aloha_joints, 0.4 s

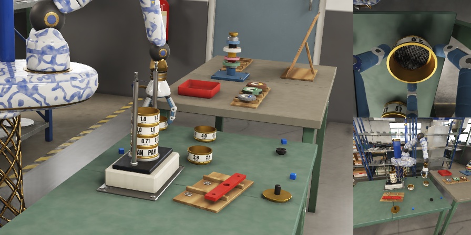R joints -7 51 -1 115 3 14 -20, 455 43 776, 0 0 -100, 92 40 0, 76, tips 0 -46 147, 40 22 147, -40 23 147. Torso joints 590. Base. Camera -175 -1935 1384, 32 90 -28, 95 -32 4
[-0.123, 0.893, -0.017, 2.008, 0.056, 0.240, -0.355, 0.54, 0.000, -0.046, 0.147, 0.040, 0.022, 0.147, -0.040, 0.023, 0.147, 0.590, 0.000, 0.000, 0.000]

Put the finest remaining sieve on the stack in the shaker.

[-0.100, 0.818, -0.017, 2.065, 0.047, 0.259, -0.370, 0.41, 0.000, -0.030, 0.144, 0.021, 0.012, 0.142, -0.021, 0.012, 0.142, 0.590, 0.000, 0.000, 0.000]
